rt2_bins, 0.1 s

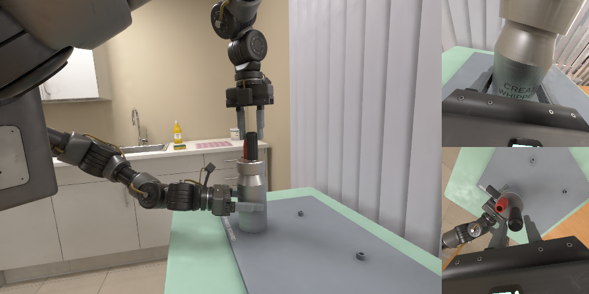R 524 -287 278, 0 -1 -100, 9 -100 1, 36. L 545 -282 91, 55 -83 -12, -84 -55 0, 79. Base. Camera 12 -521 339, 83 53 -16, 53 -84 -6

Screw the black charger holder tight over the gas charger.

0 128 128 128 128 128 172 171 128 128 128 128 128 128 94 128 128 128
